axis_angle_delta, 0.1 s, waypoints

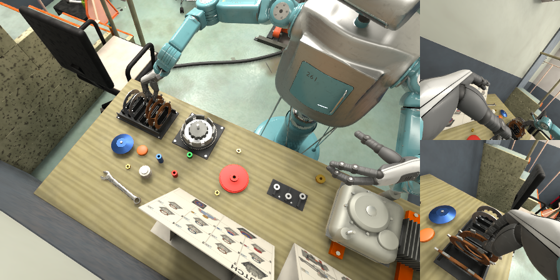R 532 -532 130, 30 26 -92, 23 -95 -19, 0, tips 15 40 123, 24 53 125, 5 53 125. L 482 153 464, -8 -96 -26, -99 10 -7, 96, tips 15 12 123, 21 -106 124, 4 -106 125. Base. Camera 855 53 977, -34 -28 -90, -63 78 -1

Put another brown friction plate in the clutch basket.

right position: 0.0 0.0 0.0; rotation: 0.41 -0.91 -0.01 0.1; thumb: 0.5 3.7 -2.1; index: -0.4 -1.8 -0.9; middle: -0.1 -1.8 -1.2
left position: 0.0 0.0 0.0
base: 0.0 0.0 0.0
